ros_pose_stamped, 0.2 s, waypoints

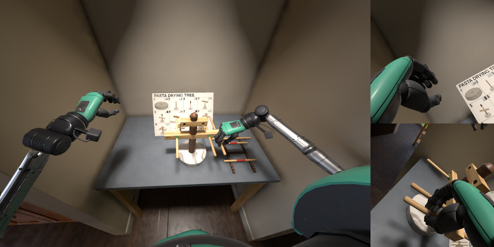R 424 -296 192, 4 24 -97, 15 96 25, 8, tips 15 35 124, 24 58 125, 6 58 125, -10 43 56, -22 41 51. L 547 134 402, 68 -39 -63, -61 19 -77, 20, tips 15 -30 125, 21 -64 125, 4 -64 125, -12 -65 122, -28 -67 109. Base. Head -15 40. Camera 93 -21 671, 72 -19 -67, -25 -97 1
right_pose: {position: {x: 0.4236, y: -0.2961, z: 0.1916}, orientation: {x: 0.079, y: 0.989, z: 0.125, w: 0.012}}
right_gripper: {position: 0.0075}
right_thumb: {thumb_x: 0.0150, thumb_y: 0.0354, thumb_z: 0.1240}
right_index: {index_x: 0.0236, index_y: 0.0579, index_z: 0.1251}
right_middle: {middle_x: 0.0057, middle_y: 0.0580, middle_z: 0.1252}
right_ring: {ring_x: -0.0099, ring_y: 0.0429, ring_z: 0.0556}
right_little: {little_x: -0.0217, little_y: 0.0415, little_z: 0.0510}
left_pose: {position: {x: 0.5474, y: 0.1342, z: 0.4017}, orientation: {x: -0.503, y: 0.748, z: -0.387, w: 0.191}}
left_gripper: {position: 0.0195}
left_thumb: {thumb_x: 0.0146, thumb_y: -0.0296, thumb_z: 0.1246}
left_index: {index_x: 0.0210, index_y: -0.0641, index_z: 0.1254}
left_middle: {middle_x: 0.0041, middle_y: -0.0641, middle_z: 0.1253}
left_ring: {ring_x: -0.0124, ring_y: -0.0648, ring_z: 0.1217}
left_little: {little_x: -0.0276, little_y: -0.0671, little_z: 0.1094}
base: {forward: 0.0000, left: 0.0000, turn_left: 0.000}
head: {pan: -0.256, tilt: 0.706}

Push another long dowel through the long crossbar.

right_pose: {position: {x: 0.4228, y: -0.2935, z: 0.1905}, orientation: {x: 0.094, y: 0.988, z: 0.123, w: 0.018}}
right_gripper: {position: 0.0000}
right_thumb: {thumb_x: 0.0159, thumb_y: 0.0458, thumb_z: 0.1206}
right_index: {index_x: 0.0227, index_y: 0.0532, index_z: 0.1235}
right_middle: {middle_x: 0.0055, middle_y: 0.0528, middle_z: 0.1231}
right_ring: {ring_x: -0.0102, ring_y: 0.0424, ring_z: 0.0557}
right_little: {little_x: -0.0213, little_y: 0.0415, little_z: 0.0509}
left_gripper: {position: 0.0198}
left_thumb: {thumb_x: 0.0147, thumb_y: -0.0288, thumb_z: 0.1249}
left_index: {index_x: 0.0209, index_y: -0.0647, index_z: 0.1258}
left_middle: {middle_x: 0.0041, middle_y: -0.0642, middle_z: 0.1254}
left_little: {little_x: -0.0275, little_y: -0.0676, little_z: 0.1094}
